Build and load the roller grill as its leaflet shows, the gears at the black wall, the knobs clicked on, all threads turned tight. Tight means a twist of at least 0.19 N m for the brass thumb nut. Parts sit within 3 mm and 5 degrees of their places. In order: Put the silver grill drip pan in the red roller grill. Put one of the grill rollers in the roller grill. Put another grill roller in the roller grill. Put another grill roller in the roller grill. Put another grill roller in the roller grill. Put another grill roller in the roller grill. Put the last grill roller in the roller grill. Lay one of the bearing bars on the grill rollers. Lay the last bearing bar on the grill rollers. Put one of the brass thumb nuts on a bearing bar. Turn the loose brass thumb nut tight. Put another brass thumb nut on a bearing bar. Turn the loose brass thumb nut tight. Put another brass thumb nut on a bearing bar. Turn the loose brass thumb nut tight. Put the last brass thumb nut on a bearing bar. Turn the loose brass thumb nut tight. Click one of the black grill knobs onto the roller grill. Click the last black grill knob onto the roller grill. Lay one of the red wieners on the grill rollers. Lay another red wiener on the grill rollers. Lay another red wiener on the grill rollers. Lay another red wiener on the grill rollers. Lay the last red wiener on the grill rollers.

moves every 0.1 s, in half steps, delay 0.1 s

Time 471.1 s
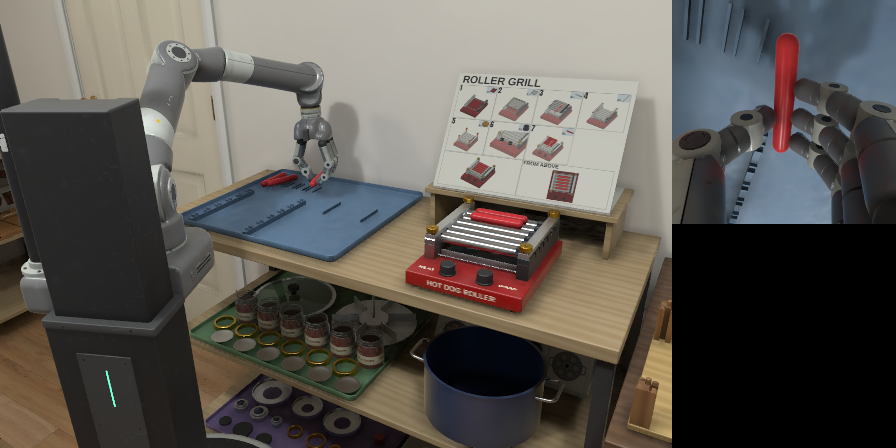C523 R483638664504600500596496473014t500480676i530517678m500517678r470517678e401549609

R579482410497472495500
R577482410499474494500
R578482408499474496500
R579482410499472496500
R579484410499472494500
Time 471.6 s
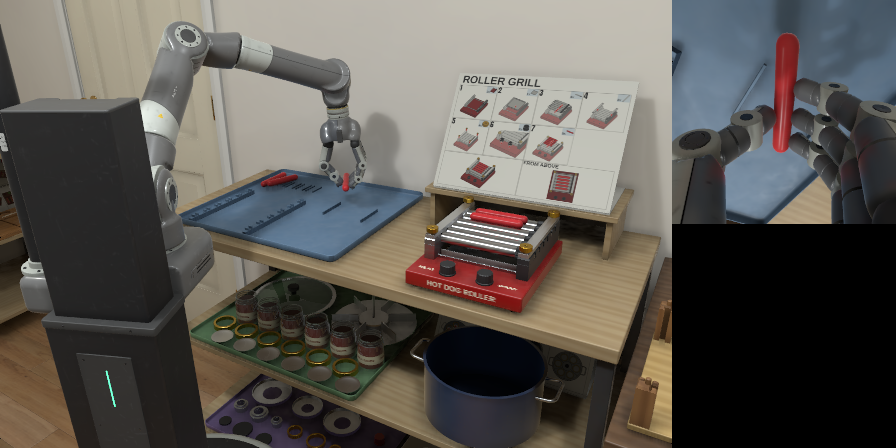C523 R504633638508600501600492499014t500480676i530517678m500517678r470517678e410538600

R577484410499474494500
R577484410499474496500
R579484410501472496500e551482462
R579484410501472496500
R577482410501474496500
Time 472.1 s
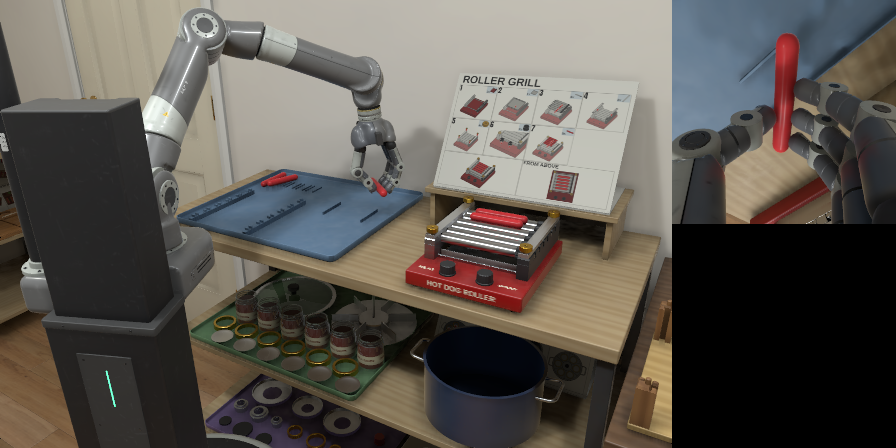C523 R525629613511599503596488526014t500480676i530517678m500517678r470517678e424531590

R577482410501474496500
R578484408501472496500
R579484410503472495500
R579486410503474495500
R577486410503474495500
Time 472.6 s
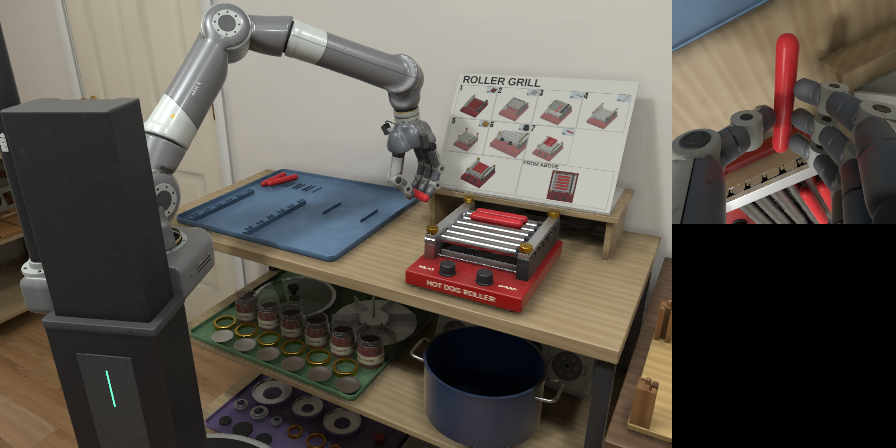C523 R546625588513599508585484550014t500480676i530517678m500517678r470517678e441529577

R577488410503472495500e564516456
R577488410503472495500
R575490412503474495500
R573494413503476495500
R572496415503476495500
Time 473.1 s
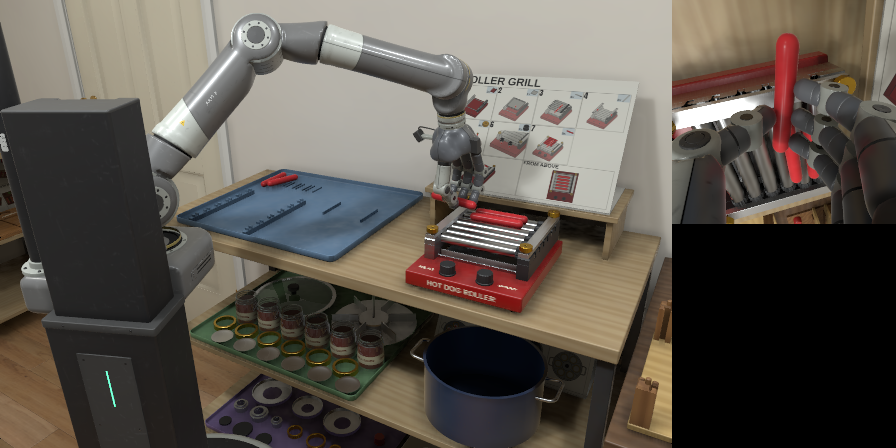C523 R567622563514598514569480569014t500480676i530517678m500517678r470517678e459533562

R567500422503476497500
R558506435503480497500
R539514455502486498500
R521518475502492498500
R508512490
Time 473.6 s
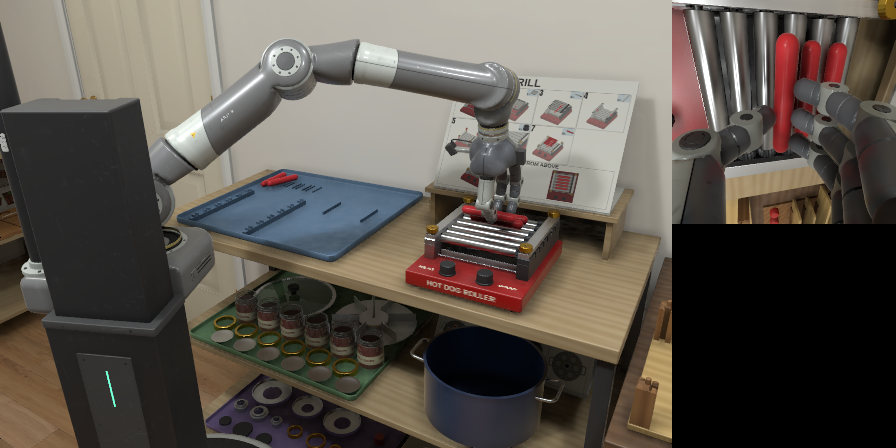C523 R581624545512598518555478581014t500480676i530517678m500517678r470517678e475545547

hold
R500500500
hold
hold
R500506498
R498514498
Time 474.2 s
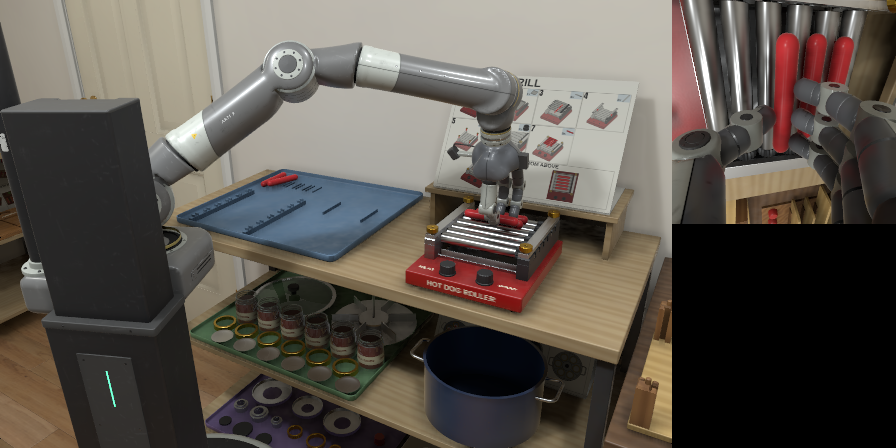C523 R582625544513597519555477581014t500480676i530517678m500517678r470517678e476546546

R498518498
R498516498
R498510498
hold
hold
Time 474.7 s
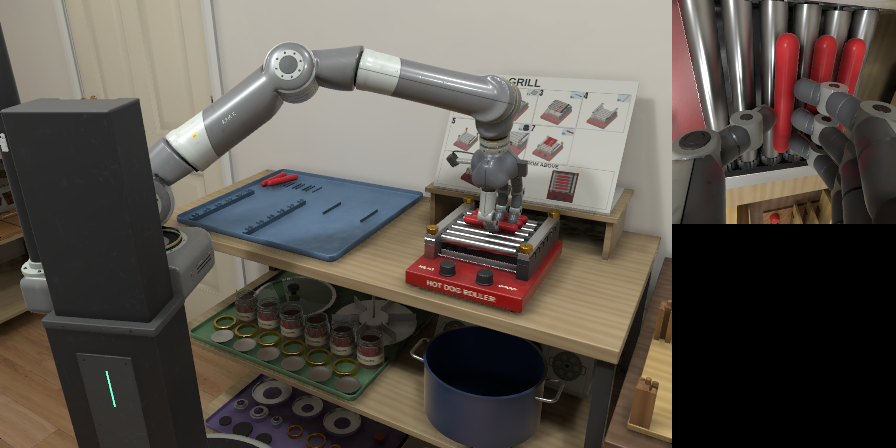C523 R582629544513597519555477581014t500480676i530517678m500517678r470517678e477546546

Rt500506498i500498500m500497499r500497499
Rt500502500i500499500m500499500r500499500
R500498500t500499500i500501500m500501500r500501500
Rt500498500i500502500m500502500r500502500
R500500500t500497500i500503500m500504500r500504500
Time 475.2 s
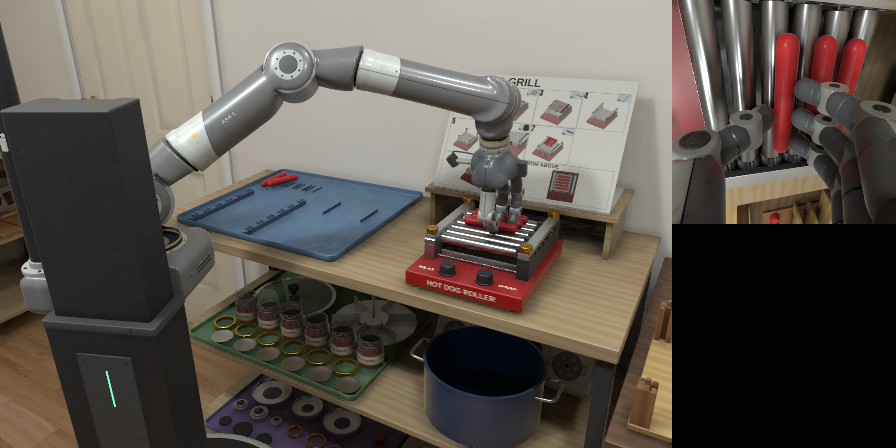C523 R582629544513597519555477581015t500479676i530518678m500517678r470517678e476546546

Rt500496500i500505500m500505500r500505500
Rt500496500m500505500r500506500
Ri500503500r500504500
Ri500502500
hold
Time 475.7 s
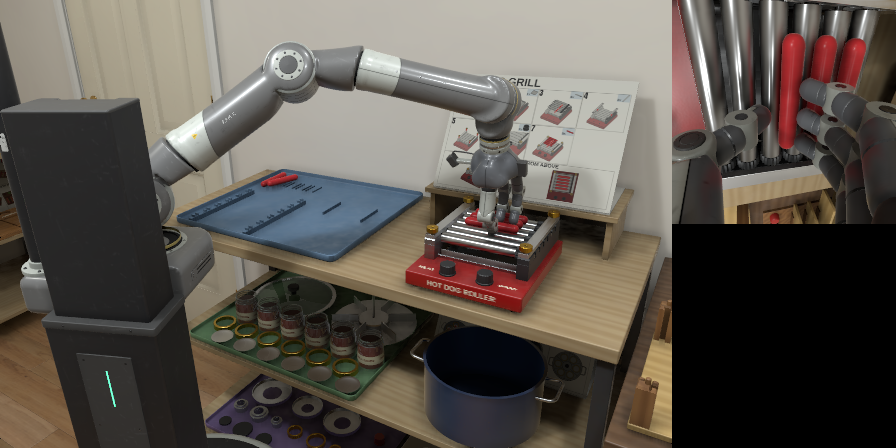C523 R582629544513597519555477581025t500475676i530523678m500523678r470523678e477546546

hold
Rt500499500
R500496500
R500482500
R496466501
R479454507
R460450513
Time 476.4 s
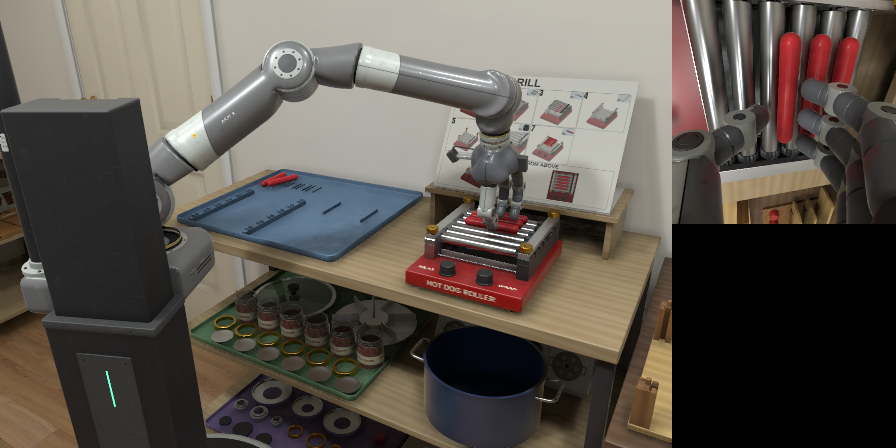C523 R582625544513597519555477581027t500473676i530524678m500524678r470524678e476545546

R458460513
R469474509e472474514
R486490503
hold
hold
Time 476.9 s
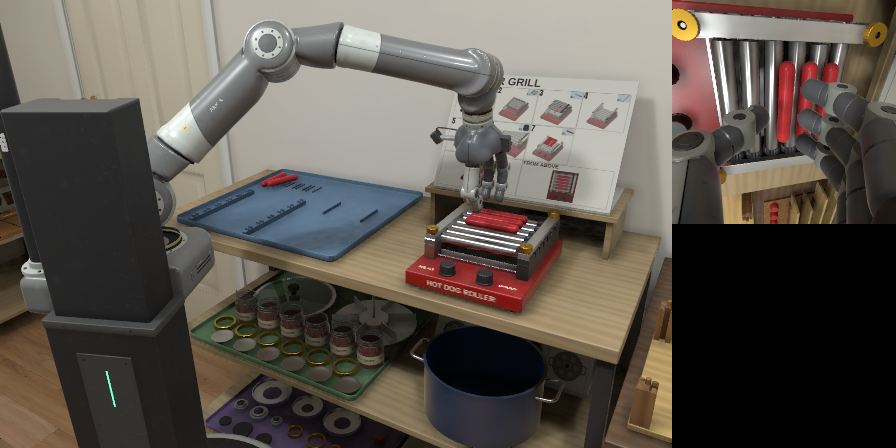C523 R573616547513597519555477581027t500473676i530524678m500524678r470524678e468536549

R500500500
R497500505t500502500i500499500m500499500r500499500
R487502515500504500500t500505498i500498499m500497499r500498499
R476504530498508500500t500501500i500499500m500499500r500499500
R456508552496514501500t500501500i500499500m500499500r500499500
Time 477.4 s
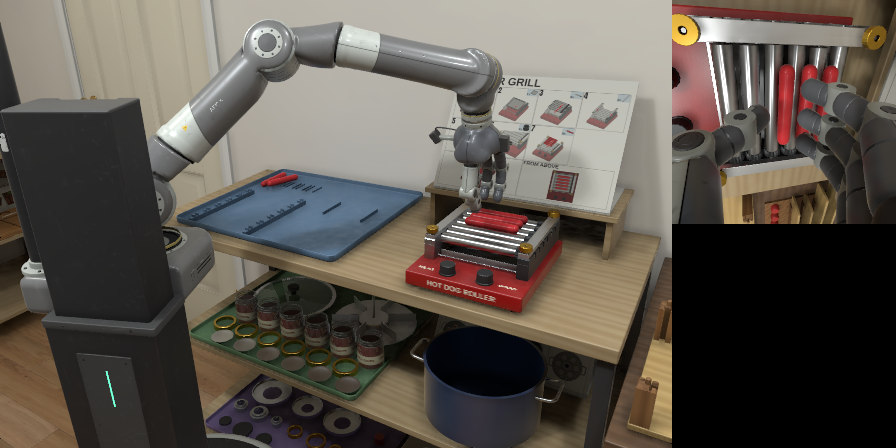C523 R572617548513597519556477580025t500475676i530524678m500523678r470524678e467535550

R439510570496520501500
R428512585497526503500
R422514592497528503500
R418516597497528505500
R418514597497528505500e430486556
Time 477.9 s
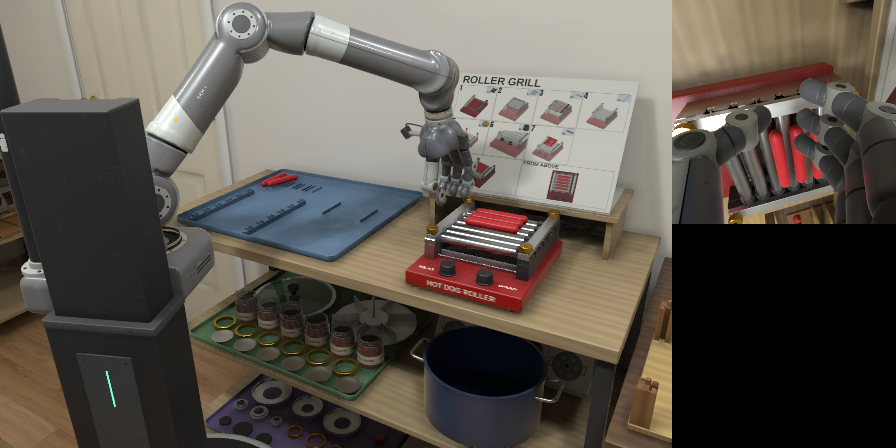C523 R556620568515598514571480568024t500476676i530523678m500522678r470523678e450527563

R420514595497528505500
R418516595497528505500
R418516595497528505500
R420514595497528505500
R420516597497528505500
